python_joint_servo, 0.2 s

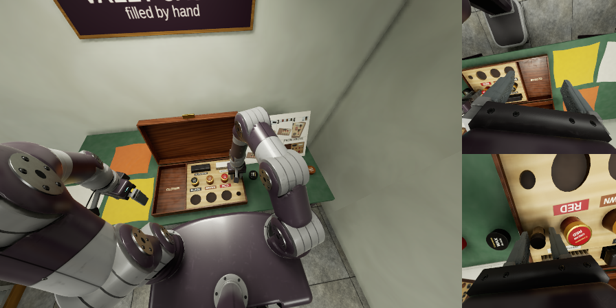R joints -15 46 27 96 -1 10 15, 411 -95 868, 1 0 -100, 0 100 0, 40. L joints 35 -13 23 130 0 39 -55, 250 321 1125, 1 1 -100, 34 94 1, 94. Torso joints 807. Base. Head -8 55. Camera 13 -9 1672, 57 -8 -82, -14 -99 0
right.servo_j([-0.260, 0.808, 0.475, 1.674, -0.009, 0.175, 0.270])
right.gripper.move(0.040)
left.servo_j([0.608, -0.220, 0.405, 2.261, -0.002, 0.686, -0.956])
left.gripper.move(0.094)
torso.move(0.807)
base.move(0.000, 0.000, 0.000)
head.move(-0.140, 0.960)

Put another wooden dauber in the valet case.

right.servo_j([-0.260, 0.800, 0.475, 1.680, -0.009, 0.179, 0.269])
